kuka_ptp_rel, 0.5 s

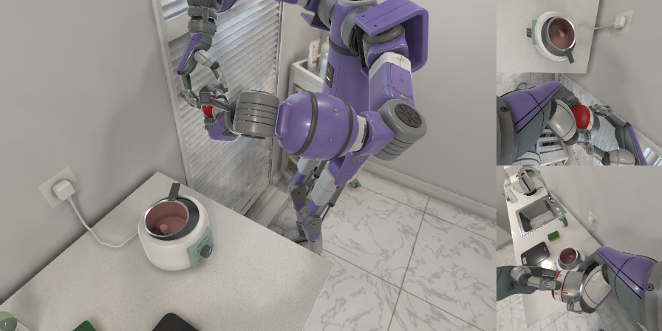R joints 116 -8 -93 56 -71 64 -97, 467 250 1264, -39 58 -71, 88 2 -47, 54, tips 15 12 124, 21 80 125, 4 82 125, -12 74 122. L joints 76 69 -49 78 129 -86 95, 463 288 1265, 3 -100 0, -29 -1 96, 53, tips 16 -19 124, 21 -87 128, 3 -88 125, -12 -85 122. Torso joints 538. Camera 522 907 1675, -15 -70 -70, -98 22 0

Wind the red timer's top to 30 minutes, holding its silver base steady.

R: PTP_REL {A1 0.00, A2 -0.03, A3 0.00, A4 -0.06, A5 0.02, A6 0.01, A7 -0.05}
R: GRIP(39.4)
L: PTP_REL {A1 -23.71, A2 10.99, A3 10.02, A4 13.45, A5 18.18, A6 32.52, A7 -46.34}
L: GRIP(38.6)
L: SET_thumb({thumb_x -1.3, thumb_y -0.1, thumb_z 0.0})
